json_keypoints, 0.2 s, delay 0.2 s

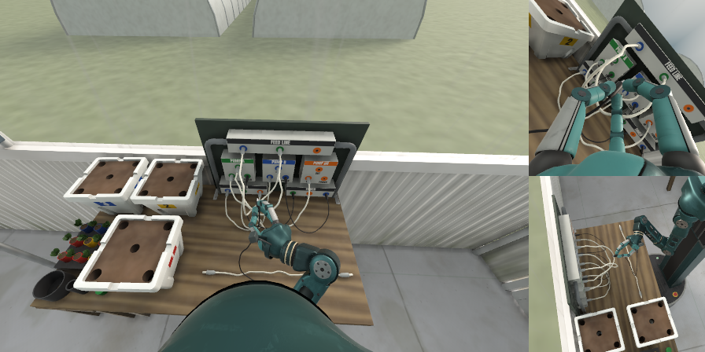R 423 -24 1050, 94 31 -12, 33 -92 23, 13, tips 0 -11 154, 16 9 152, -13 8 153. Base. Camera 108 -8 1554, 67 -7 -74, -10 -100 0
{"arm": {"points": [309.6, -61.8, 1064.5, 417.1, -9.0, 1046.3, 428.2, -39.6, 1053.9], "thumb": [0.0, -11.1, 154.4], "index": [16.2, 9.4, 152.4], "middle": [-13.2, 7.6, 152.6]}, "base": [0.0, 0.0, 0.000]}

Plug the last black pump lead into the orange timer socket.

{"arm": {"points": [326.8, -134.5, 1069.7, 443.0, -112.2, 1047.3, 445.9, -131.4, 1052.1], "thumb": [0.0, 0.4, 148.8], "index": [16.3, 9.3, 152.3], "middle": [0.1, -1.5, 144.6]}, "base": [-0.1, 0.0, 0.000]}
